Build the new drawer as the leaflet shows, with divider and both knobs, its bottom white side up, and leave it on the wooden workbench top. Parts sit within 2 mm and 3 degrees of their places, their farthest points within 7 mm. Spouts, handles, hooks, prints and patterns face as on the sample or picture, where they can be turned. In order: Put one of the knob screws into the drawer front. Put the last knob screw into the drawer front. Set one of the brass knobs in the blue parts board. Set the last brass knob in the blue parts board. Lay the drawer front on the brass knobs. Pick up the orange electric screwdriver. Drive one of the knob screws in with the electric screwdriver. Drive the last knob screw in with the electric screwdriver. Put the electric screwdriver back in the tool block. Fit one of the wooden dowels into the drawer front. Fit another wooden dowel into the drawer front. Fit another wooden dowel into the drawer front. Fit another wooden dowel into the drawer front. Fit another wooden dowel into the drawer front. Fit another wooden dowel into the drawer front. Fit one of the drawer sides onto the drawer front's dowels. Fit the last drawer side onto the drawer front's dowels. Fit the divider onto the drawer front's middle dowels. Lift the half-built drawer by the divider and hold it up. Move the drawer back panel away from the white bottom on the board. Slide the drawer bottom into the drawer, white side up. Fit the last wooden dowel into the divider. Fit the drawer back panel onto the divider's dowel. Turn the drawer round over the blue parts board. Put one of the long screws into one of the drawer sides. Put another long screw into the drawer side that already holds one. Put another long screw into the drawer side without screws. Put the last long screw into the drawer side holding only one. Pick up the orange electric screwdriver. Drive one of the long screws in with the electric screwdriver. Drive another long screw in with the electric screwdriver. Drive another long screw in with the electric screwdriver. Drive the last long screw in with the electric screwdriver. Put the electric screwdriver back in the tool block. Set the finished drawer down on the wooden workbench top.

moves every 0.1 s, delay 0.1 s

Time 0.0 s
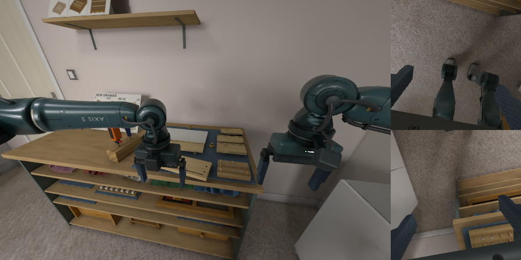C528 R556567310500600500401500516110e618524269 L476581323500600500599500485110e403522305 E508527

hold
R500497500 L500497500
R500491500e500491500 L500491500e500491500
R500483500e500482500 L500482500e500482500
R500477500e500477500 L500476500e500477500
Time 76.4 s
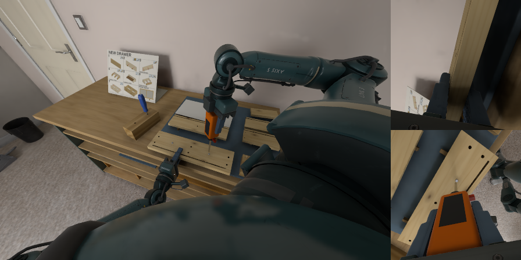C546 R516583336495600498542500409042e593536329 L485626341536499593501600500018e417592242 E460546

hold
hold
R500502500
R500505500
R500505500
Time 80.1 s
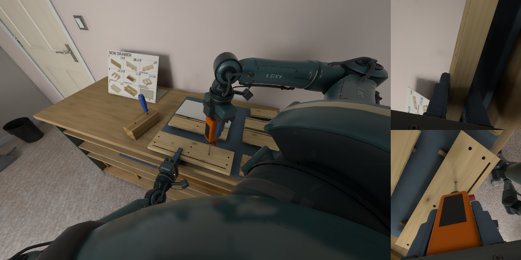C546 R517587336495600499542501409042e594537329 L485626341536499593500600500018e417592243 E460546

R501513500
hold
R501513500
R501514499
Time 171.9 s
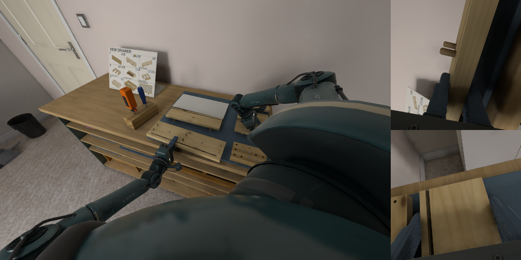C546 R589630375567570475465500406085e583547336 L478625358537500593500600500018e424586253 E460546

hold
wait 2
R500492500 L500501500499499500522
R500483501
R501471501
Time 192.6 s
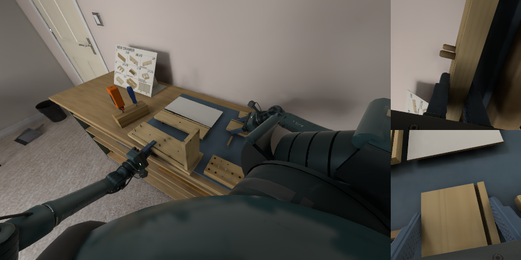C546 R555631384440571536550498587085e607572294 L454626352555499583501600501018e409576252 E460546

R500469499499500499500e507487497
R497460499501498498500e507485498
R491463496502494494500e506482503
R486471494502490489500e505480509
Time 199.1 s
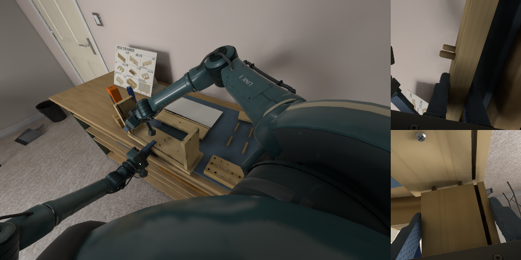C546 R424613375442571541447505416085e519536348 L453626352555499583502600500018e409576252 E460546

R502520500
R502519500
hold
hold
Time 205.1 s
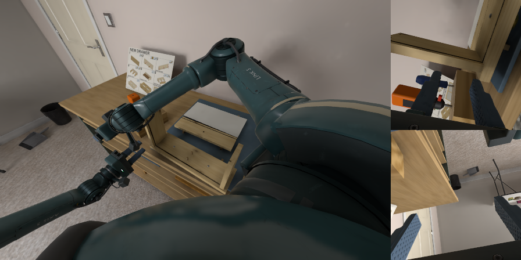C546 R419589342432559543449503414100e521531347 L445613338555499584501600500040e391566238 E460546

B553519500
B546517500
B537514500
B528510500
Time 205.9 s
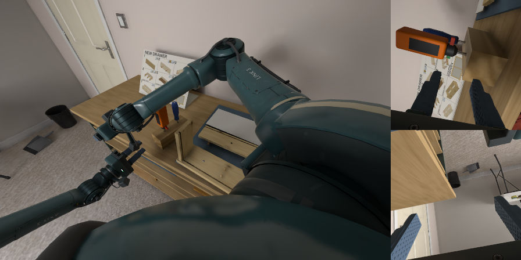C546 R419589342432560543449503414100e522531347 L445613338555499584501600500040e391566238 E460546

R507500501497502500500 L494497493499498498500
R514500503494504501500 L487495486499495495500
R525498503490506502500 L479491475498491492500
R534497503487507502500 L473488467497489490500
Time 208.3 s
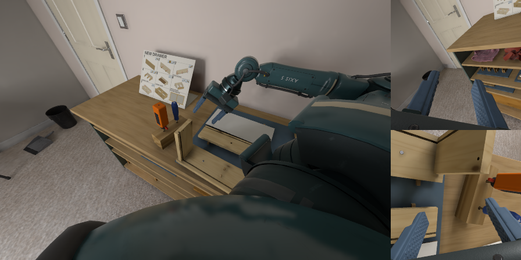C546 R511584353449586503416449518078e605542315 L381588261470514594574566514045e394537147 E460546

R544502507487512493500
R545502507487512493500
R544503506489513493500
R542503506490513492500e505505489
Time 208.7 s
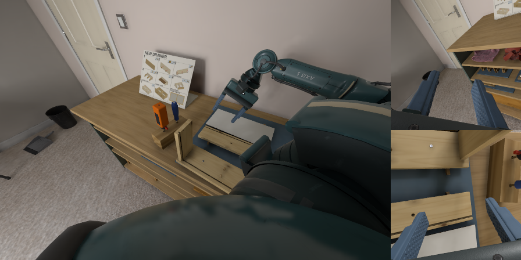C546 R531585355456590494417463542078e609544307 L381588261470514594574566514045e394537147 E460546

R541504507491513491500
R539505508492513491500
R539507507493513491500
R538508507494513491500
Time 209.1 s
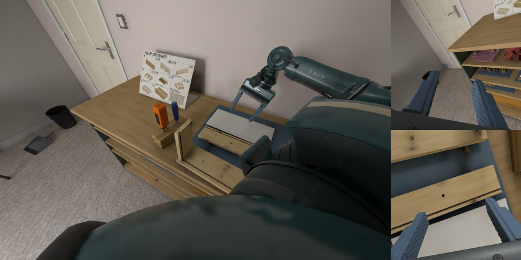C546 R549587358465593489424479562078e611545303 L381588261470514594574566514045e394537147 E460546

R537509507496513490500
R536509507497513489500e501501497
R534510507497513488500
R533511507498513487500
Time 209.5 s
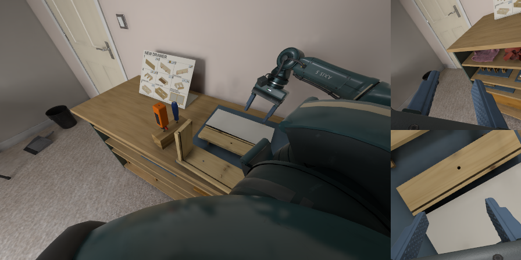C546 R565590360477596488436495577078e612544301 L381588261470514594574566514045e394537147 E460546

R532512507500512487500
R531513507501512487500
R530514507501512486500
R530515507502513486500
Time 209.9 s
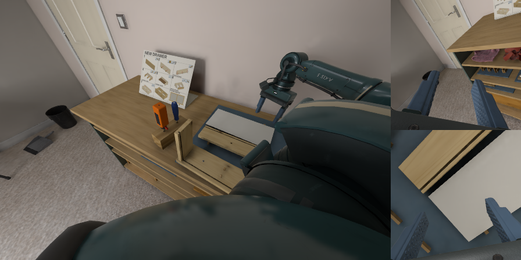C546 R579595363493599489452506588078e612542300 L381588261470514594574566514045e394537147 E460546

R529515507502513486500e499500502
R529514507502512485500
R529514507502512485500
R529514506502512486500
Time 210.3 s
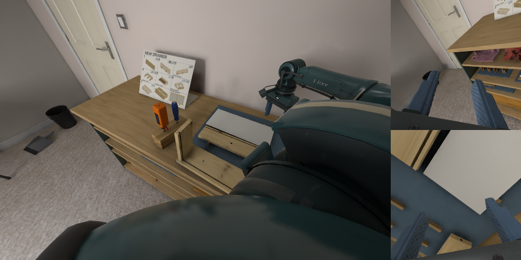C546 R592602366513599491472513595078e612541301 L381588261470514594574566514045e394537147 E460546

R529514506503513486500
R529513506503513485500
R529513506502512485500
R529513506502512486500
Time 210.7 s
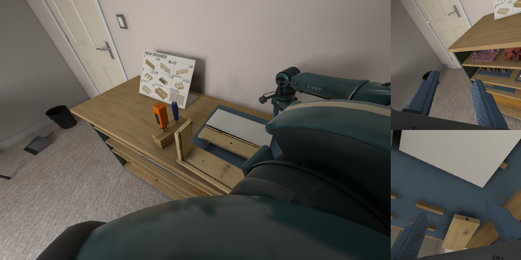C546 R605608368532594489494513599078e611539305 L381588261470514594574566514045e394537147 E460546

R529513505502512486500
R529513505502512486500e490503516
R529513505502513486500
R528513505503513486500
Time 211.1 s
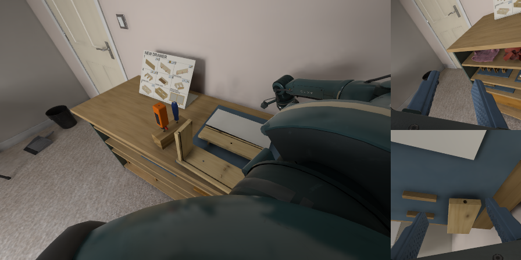C546 R618613371549586484514510598078e607539311 L381588261470514594574566514045e394537147 E460546

R527513504502512486500
R525512504502511487500
R519509503502508490500
R513505502501505493500
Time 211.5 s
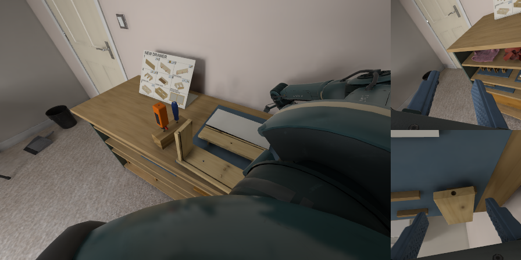C546 R630619372562574476534502594078e601540321 L381588261470514594574566514045e394537147 E460546

R507502501500503497500
R502501501500501499500
hold
hold
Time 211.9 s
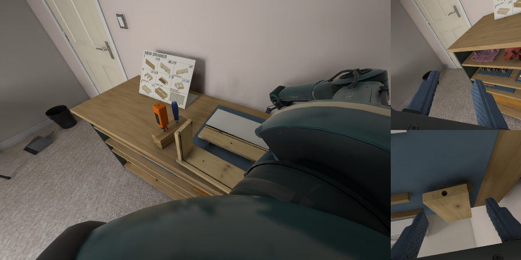C546 R634620373566570473539499592078e598541324 L381588261470514594574566514045e394537147 E460546

R507500496
R515500491
R524501486
R529501483
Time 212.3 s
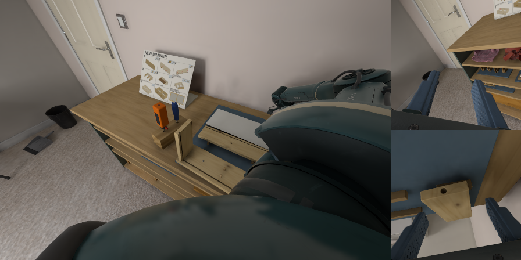C546 R637620371566570474538499592078e599540323 L381588261470514594574566514045e394537147 E460546

R530502482499500499500
R526503484
R518507490
R509511495
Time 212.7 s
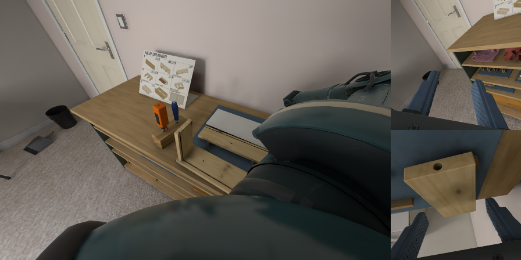C546 R649621364567570473538499592078e603539318 L381588261470514594574566514045e394537147 E460546

R502513498
R500514500
R500514500
R500512500
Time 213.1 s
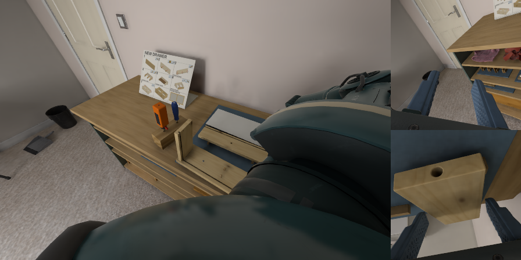C546 R651626363567570473538499592078e601540321 L381588261470514594574566514045e394537147 E460546

R500507500
hold
hold
R500500500500500500460
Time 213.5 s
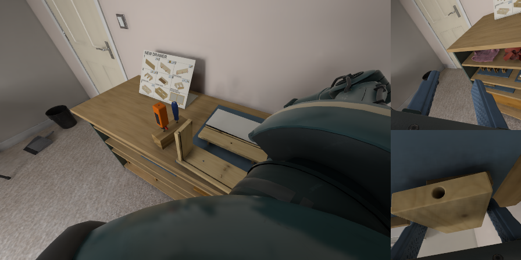C546 R651629363567570473538499592078e599541323 L381588261470514594574566514045e394537147 E460546

R500500500500500500460
R500500500500500500460
R500500500500500500490
R500500500500500500490
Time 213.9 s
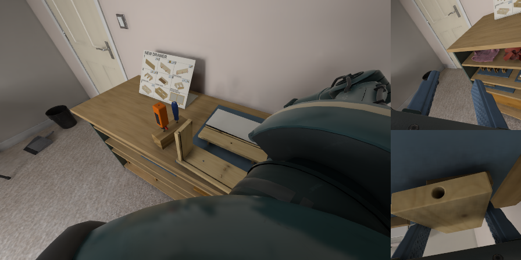C546 R651629363567570473538499592066e599541323 L381588261470514594574566514045e394537147 E460546

R500500500500500500490
hold
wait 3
R500491500
R499480500
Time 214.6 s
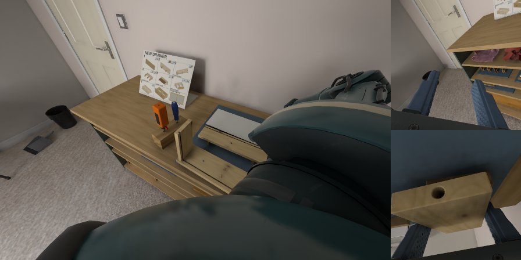C546 R651629363567570473538499592066e599541323 L381588261470514594574566514045e394537147 E460546

R499468500499500501500
R497462499498498502500e516487477 Le500501500
R489466496496495505500
R482475494494492508500
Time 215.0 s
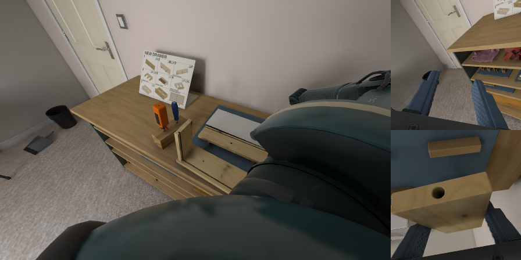C546 R650616362565571473536502593066e605538315 L381588261470514594574566514045e394538147 E460546

R476485493493489511500
R474491492492489512500
R474494491491489512500
R474495491491489512500
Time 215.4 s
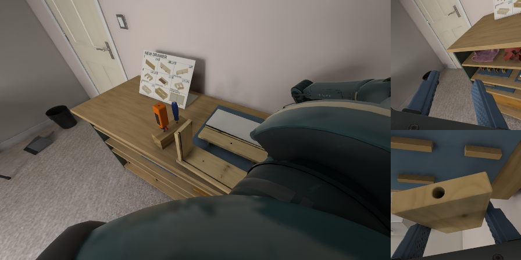C546 R639610359557578475520517597066e610534306 L381588261470514594574566514045e394538147 E460546

R474495491491489512500
R474495491491489512500
R473495491491488512500e503501493
R473494491492488512500e503501493
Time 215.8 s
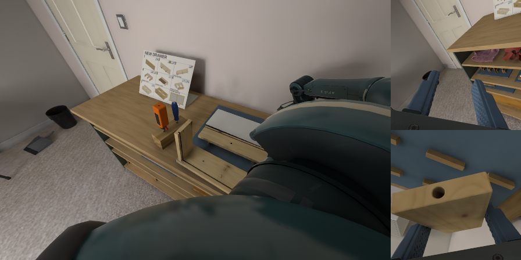C546 R628608355546584473499532595066e612532302 L381588261470514594574566514045e394538147 E460546

R474494491492488512500e503500492
R474494490492488511500e502500495
R474495490492488511500
R473495491493487511500
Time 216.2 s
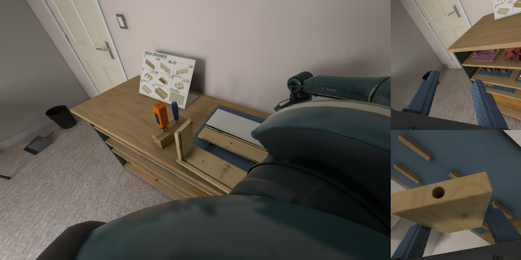C546 R616605351537588470476540588066e613532299 L381588261470514594574566514045e394538147 E460546

R473494490493487511500
R474494490493487511500
R474494490493487510500
R474494490494487510500e501504498
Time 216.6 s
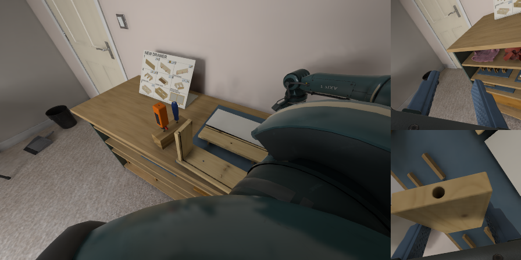C546 R605603347528590467452543577066e613532298 L381588261470514594574566514045e394538147 E460546

R473495489495486511500
R474495489495486511500
R474494490495486510500
R473494490495485510500
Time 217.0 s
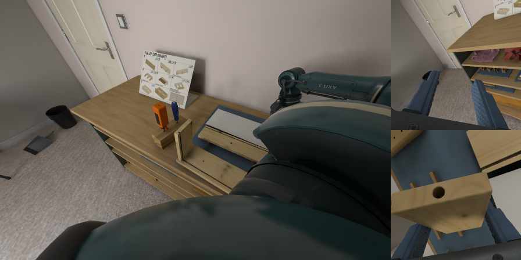C546 R593600343521591465431539561066e614533296 L381588261470514594574566514045e394538147 E460546

R473495489495485509500
R473495488495485509500
R474495488494485509500e498506506
R474495489494485508500
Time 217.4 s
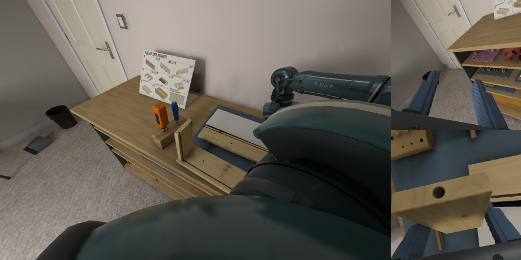C546 R581598338516591463414532540066e614533297 L381588261470514594574566514045e394538147 E460546

R475495489494484507500
R475495488494484507500
R475495487494485506500
R476496487494485505500
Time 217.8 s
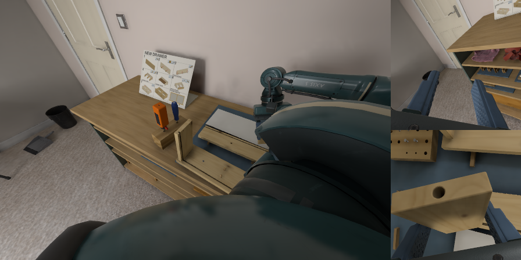C546 R570596333516590458404524516066e612534301 L381588261470514594574566514045e394538147 E460546

R477496488494484504500
R477496488493483503500
R477497487493483502500
R477497487493484502500
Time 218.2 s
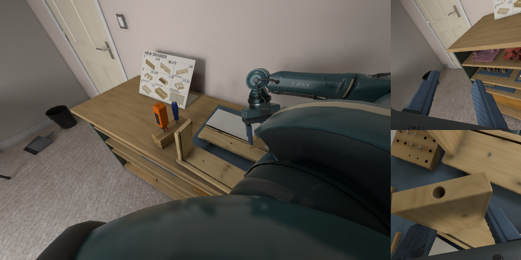C546 R560594328522586454402519490066e609535309 L381588261470514594574566514045e394538147 E460546

R477497487493484502500
R478497487493483501500
R478497488493483500500
R478497488493483499500
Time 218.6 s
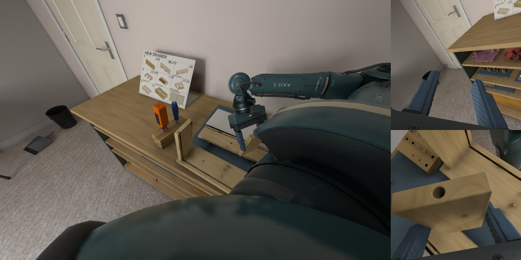C546 R550593322532582452408515464066e602537319 L381588261470514594574566514045e394538147 E460546

R478497487493483499500
R479497487493483500500
R479497488493483500500e470504526
R478497488493483500500
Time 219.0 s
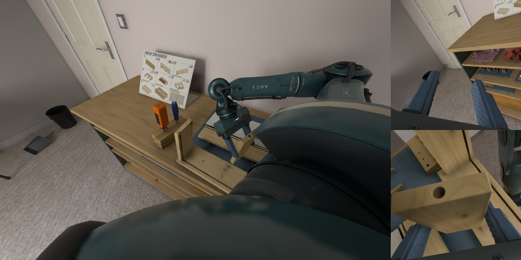C546 R540592317545577454421511440066e591540331 L381588261470514594574566514045e394538147 E460546

R478497489494483500500
R479498489494484500500
R483502491494487500500
R487507493495490500500e473503511
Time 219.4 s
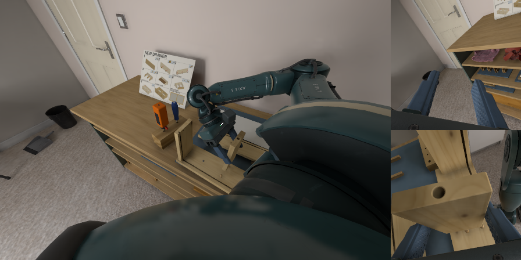C546 R531591312556573460438504422066e576542341 L381588261470514594574566514045e395538147 E460546

R492512497498494500500e484501507
R497514500
R500510500
hold
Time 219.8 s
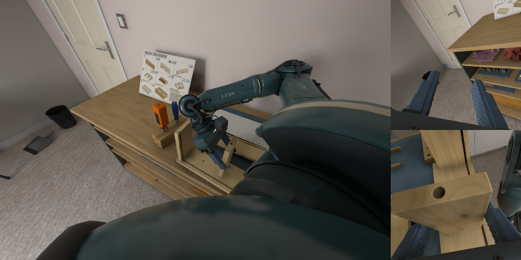C546 R528596311559571462444502417066e568543344 L381588261470514594574566514045e395538147 E460546

hold
R500500500
R500501500499500500500
R499504500
R498508501
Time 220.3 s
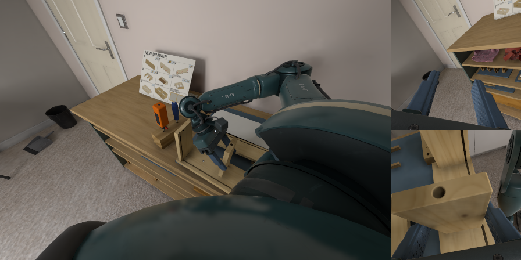C546 R528597311559571462444502417066e568543344 L381588261470514594574566514045e395538147 E460546

R498509501
R499507500
R500506500
R500509500500500501500
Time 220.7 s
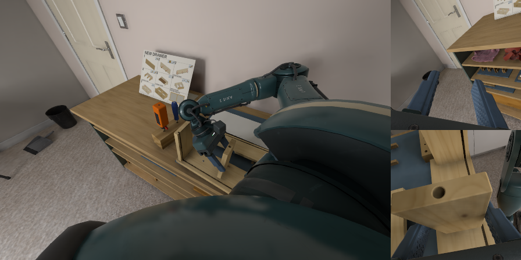C546 R527600311559571461444501417066e567545345 L381588261470514594574566514045e395538147 E460546

R500513500
R501516500
R501520500
R501524500
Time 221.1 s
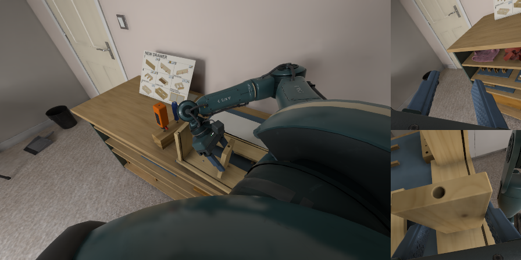C546 R527600312561569461445501417066e567545346 L381588261470513594574566514045e395538148 E460546

R501501502500500500500
hold
hold
hold
